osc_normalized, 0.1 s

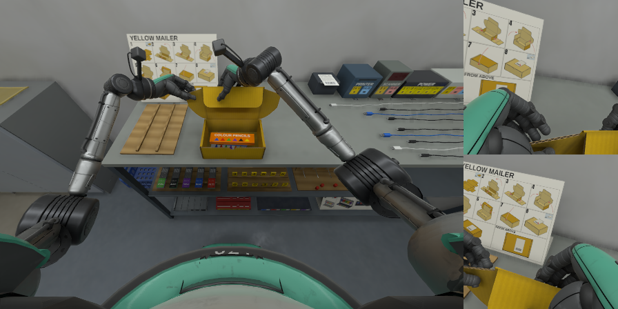R 594 38 1055, 12 51 -85, 99 -1 14, 25, tips 17 23 124, 21 62 125, 4 63 125, -12 63 122, -27 60 109. L 609 141 1040, 8 -82 -57, -100 -9 -1, 15, tips 15 -32 124, 21 -62 126, 4 -61 125, -12 -62 122, -27 -64 110. Base. Head 0 50. Camera 102 0 1360, 60 0 -80, 0 -100 0

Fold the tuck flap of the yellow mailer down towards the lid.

[-0.022, -0.023, 0.078, -0.001, -0.079, -0.007, 0.41, 0.000, 0.000, 0.000, 0.000, 0.025, 0.001, 0.000, 0.018, 0.000, 0.000, 0.022, 0.000, -0.001, 0.024, 0.001, 0.000, 0.000, 0.000, 0.000, 0.000, 0.000, 0.70, 0.000, 0.000, 0.000, 0.000, 0.000, 0.000, 0.000, 0.000, 0.000, 0.000, 0.000, 0.000, 0.000, 0.000, 0.000, 0.000, 0.000, 0.000, 0.000, 0.000]
